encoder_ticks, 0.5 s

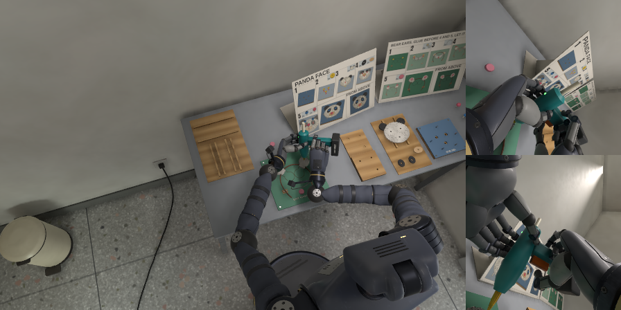R joints 23 36 -63 101 -65 -94 84, 550 -285 140, 65 -65 -39, 45 -9 89, 34, tips 16 12 114, 15 80 113, 6 43 74, -10 40 66, -21 39 60. L joints 51 -1 -73 54 122 -16 37, 585 -241 141, -20 -98 4, -86 20 46, 35, tips 15 -24 124, 22 -74 126, 4 -75 125, -13 -76 121, -28 -71 108. Torso joints 741. Base. Camera 181 314 1440, 35 -19 -92, -50 -87 -1
2315,2460,1328,3201,1310,973,3009,34,16,12,114,15,80,113,6,43,74,-10,40,66,-21,39,60,2626,2040,1223,2662,3440,1865,2465,35,15,-24,124,22,-74,126,4,-75,125,-13,-76,121,-28,-71,108,741,0,0,2048

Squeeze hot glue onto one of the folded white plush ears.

2313,2456,1328,3192,1305,973,3021,3,17,38,107,19,56,102,6,43,71,-10,40,63,-20,39,57,2618,2035,1236,2653,3442,1857,2451,20,21,-64,106,21,-50,119,5,-65,123,-13,-72,121,-28,-69,108,741,0,0,2048
